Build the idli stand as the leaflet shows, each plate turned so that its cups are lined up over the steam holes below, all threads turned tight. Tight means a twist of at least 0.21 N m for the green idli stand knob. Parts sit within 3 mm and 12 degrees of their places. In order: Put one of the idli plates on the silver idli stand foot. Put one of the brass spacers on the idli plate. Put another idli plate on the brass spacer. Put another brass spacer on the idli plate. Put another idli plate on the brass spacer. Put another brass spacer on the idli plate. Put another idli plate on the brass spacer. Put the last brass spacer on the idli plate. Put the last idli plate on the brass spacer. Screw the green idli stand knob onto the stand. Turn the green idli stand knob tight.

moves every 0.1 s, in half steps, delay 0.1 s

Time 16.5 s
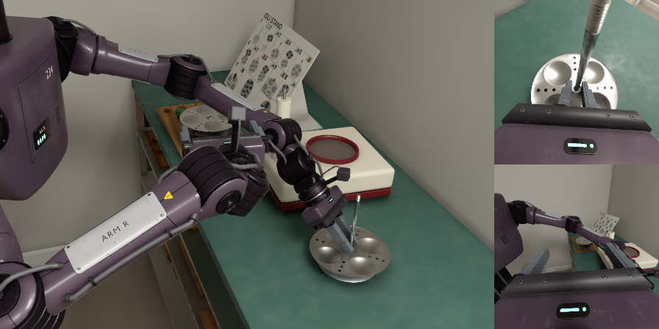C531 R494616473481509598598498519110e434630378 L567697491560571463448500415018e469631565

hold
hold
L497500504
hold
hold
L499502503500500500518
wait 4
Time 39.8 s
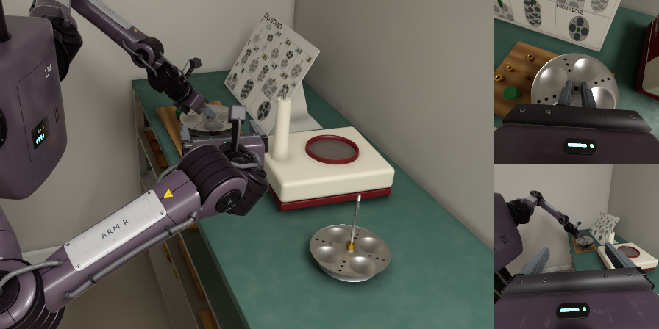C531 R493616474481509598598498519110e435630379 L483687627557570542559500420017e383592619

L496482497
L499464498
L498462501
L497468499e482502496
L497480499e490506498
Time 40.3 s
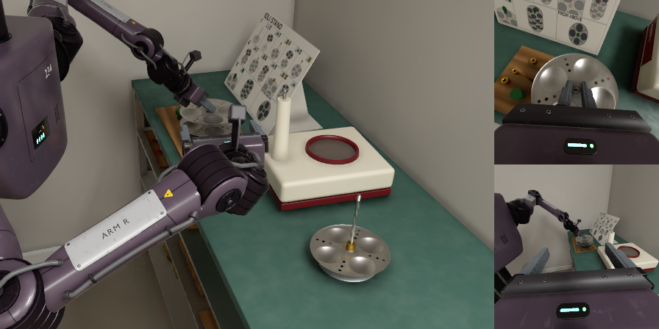C531 R493616474481509598598498519110e435630379 L483681627557571542559500419017e380590618

hold
L499498498
hold
hold
hold
L520474487500510500500
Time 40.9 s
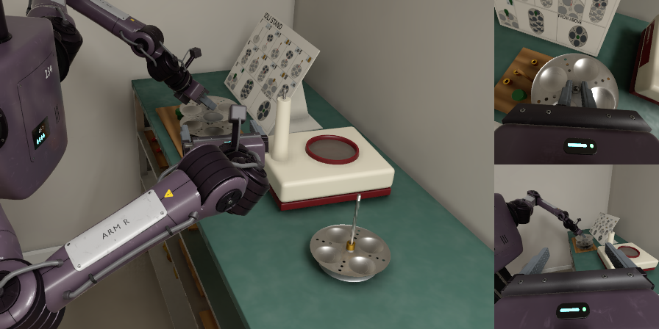C531 R494616474481509598598498519110e435630379 L483680627557571542559500420017e379591617

L545450474500518500500
L560436464500524500500
L567428460499528498500
L569424459499528498500
L569424459500528500500
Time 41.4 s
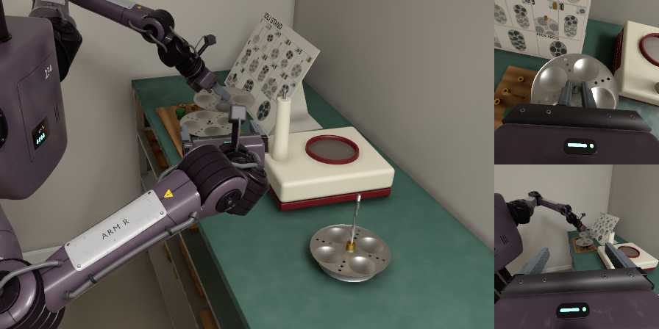C531 R494616474482509598598498519110e435630379 L496667620564571531544500410017e382593619

L571422458500530500500
L571424458500528500500
L568424458501528497500
L568424458501528497500
L570426457500526500500
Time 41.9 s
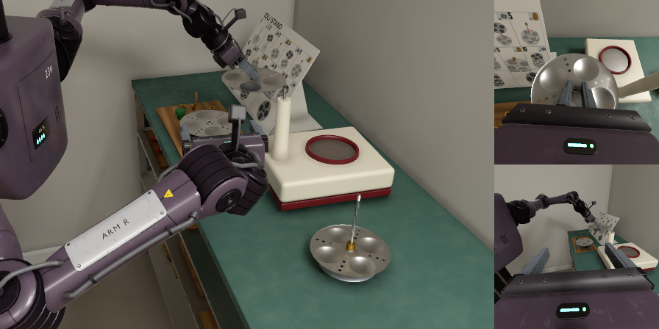C531 R494616474482509598598498519110e435630379 L516646609570571512518500402017e396600622

L572432456500522500500
L576442451500514500500
L580450447501506497500e623528467
L580464442501496497500e620512453
L581474439502490499500e611498449
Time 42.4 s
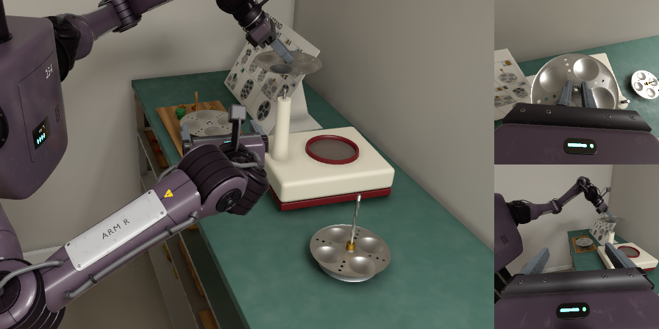C531 R494616474482509598598498519110e435630378 L537630596571571500500499400017e425610618

L578484434502486499500e601488443
L570492427499484498500e587488438
L558504418499486498500e577492440
L545514409
L528520402
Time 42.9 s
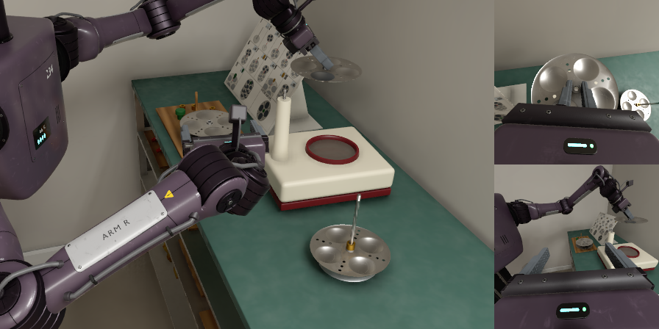C531 R494616474482509598598498519110e434630378 L559627577570571508512499401017e451608603

L514526398500502500500
L507528397500506500500
L504528396499508498500
L504528396499508498500
L504530396500508500500
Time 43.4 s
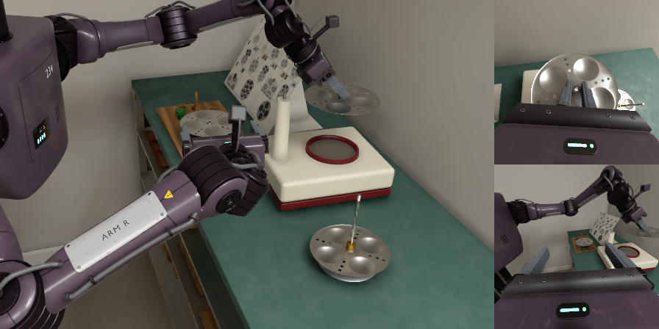C531 R494616474481509598598498519110e434630378 L564635546571571505508499400017e463611587

L504530396500508500500
L504530396500508500500
L504528396500508500500
L503528399499506498500
L503528399499506498500
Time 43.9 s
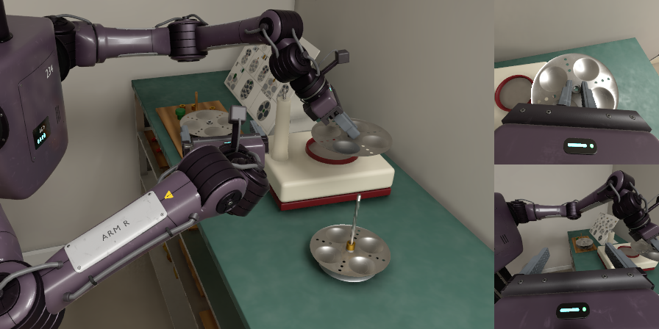C531 R494616474481509598598498519110e434630378 L566643519570571501501500400017e470613574

L503528402500508500500
L503526415500508500500e514514436
L501526434
L498524462499502498500
L497520486499502498500
